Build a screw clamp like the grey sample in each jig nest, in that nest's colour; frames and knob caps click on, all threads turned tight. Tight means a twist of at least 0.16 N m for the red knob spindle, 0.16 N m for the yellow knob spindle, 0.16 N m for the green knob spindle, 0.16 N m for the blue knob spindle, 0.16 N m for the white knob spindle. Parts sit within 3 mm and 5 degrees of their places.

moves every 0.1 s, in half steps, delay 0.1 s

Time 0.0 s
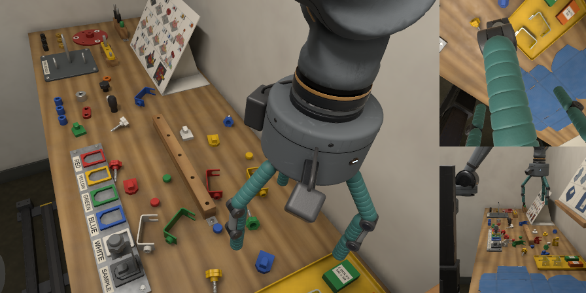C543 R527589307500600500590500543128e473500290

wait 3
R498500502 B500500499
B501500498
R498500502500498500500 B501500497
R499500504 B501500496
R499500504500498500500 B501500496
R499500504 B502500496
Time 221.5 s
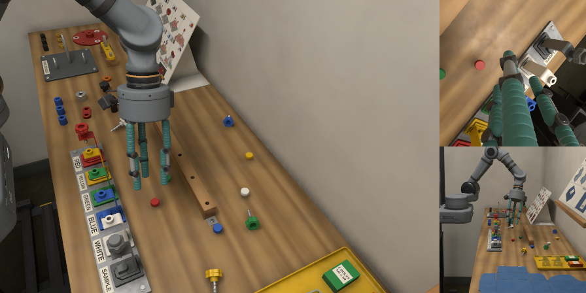C543 R474634359501592461554466423050e427528381

R586524427485444523500
R586526427487450522500
R588532427487456520500
R584540430489462518500
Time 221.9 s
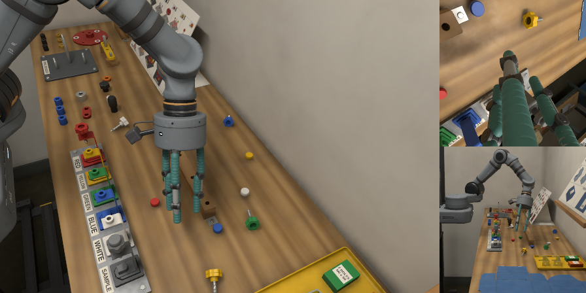C543 R490639345501588453581472449050e442533377

R569546440494474511500e564546471
R555546451e550548474
R533538468
R514528484501502496500
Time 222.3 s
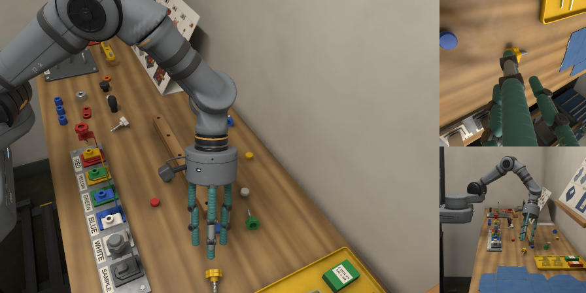C543 R504649332502587450590477463050e459545370

R503516495
hold
hold
R500500500
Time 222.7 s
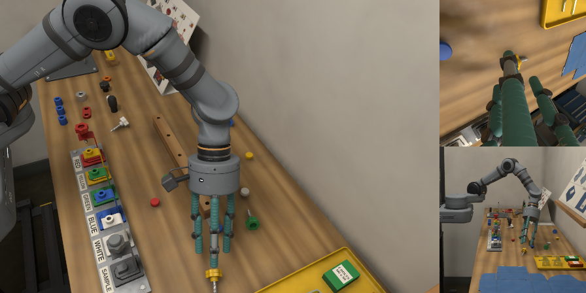C543 R505651331503587450589476462050e460546370

R500502500
R501510496500496500500
R501518494500492500492
R500528488500492500500
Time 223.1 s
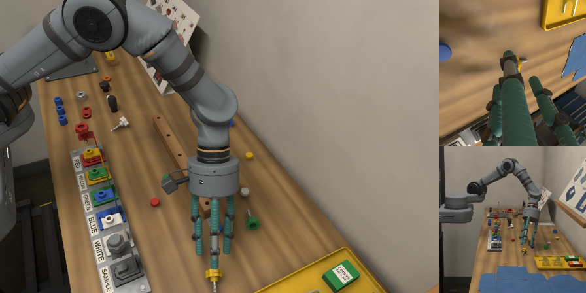C543 R505653331504587450590475465050e460547369

R501534484
R503532481
R504526485
R500518490
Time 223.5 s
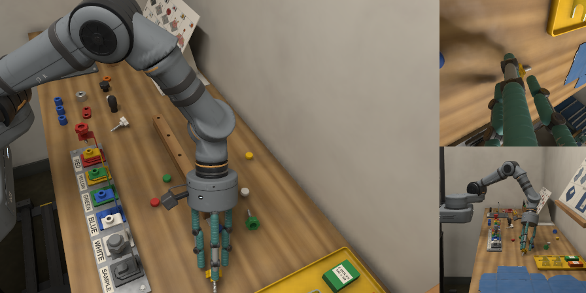C543 R505659327505587451591476466042e462550367

R499510494500500498460
R500504498500500498460
R500500500500498500460
R500500500500500500462
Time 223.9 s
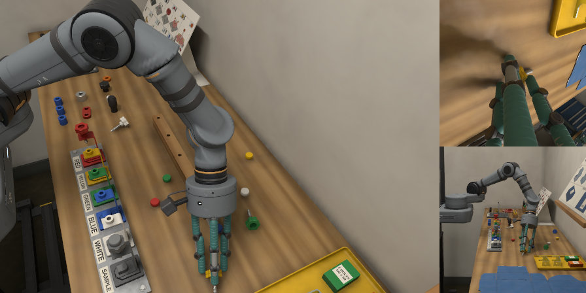C543 R505661326506587450591475467033e462552366

hold
hold
hold
hold
